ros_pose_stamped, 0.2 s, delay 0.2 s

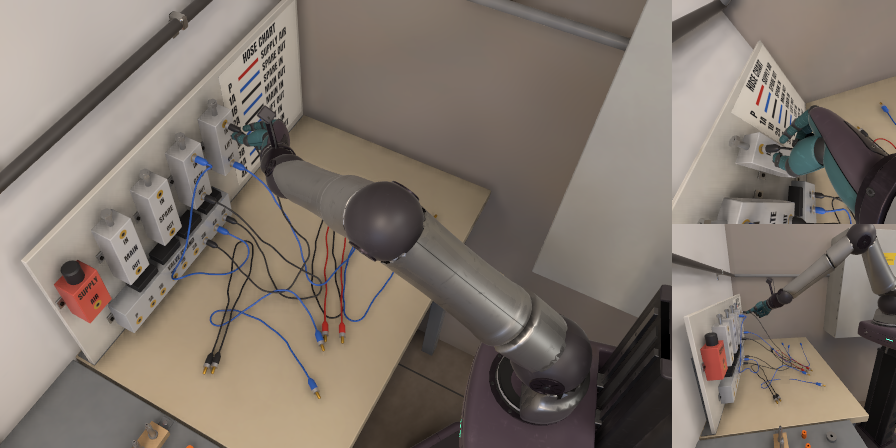R 677 -357 304, 89 -24 -39, -33 -92 -20, 8, tips 15 30 125, 15 63 126, 6 43 74, -10 41 66, -22 39 59. Base. Camera 245 507 1280, 16 -57 -80, -96 -27 0
pose: {position: {x: 0.6773, y: -0.3567, z: 0.3035}, orientation: {x: 0.810, y: -0.200, z: 0.552, w: 0.010}}
gripper: {position: 0.0081}
thumb: {thumb_x: 0.0145, thumb_y: 0.0303, thumb_z: 0.1246}
index: {index_x: 0.0151, index_y: 0.0635, index_z: 0.1257}
middle: {middle_x: 0.0065, middle_y: 0.0434, middle_z: 0.0741}
ring: {ring_x: -0.0101, ring_y: 0.0407, ring_z: 0.0657}
little: {little_x: -0.0216, little_y: 0.0389, little_z: 0.0594}
base: {forward: 0.0000, left: 0.0000, turn_left: 0.000}

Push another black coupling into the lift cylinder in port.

pose: {position: {x: 0.6777, y: -0.3568, z: 0.3029}, orientation: {x: 0.809, y: -0.200, z: 0.552, w: 0.010}}
gripper: {position: 0.0000}
thumb: {thumb_x: 0.0152, thumb_y: 0.0394, thumb_z: 0.1247}
index: {index_x: 0.0169, index_y: 0.0533, index_z: 0.1259}
middle: {middle_x: 0.0065, middle_y: 0.0432, middle_z: 0.0741}
ring: {ring_x: -0.0102, ring_y: 0.0407, ring_z: 0.0657}
little: {little_x: -0.0215, little_y: 0.0394, little_z: 0.0592}
base: {forward: 0.0001, left: 0.0000, turn_left: 0.000}
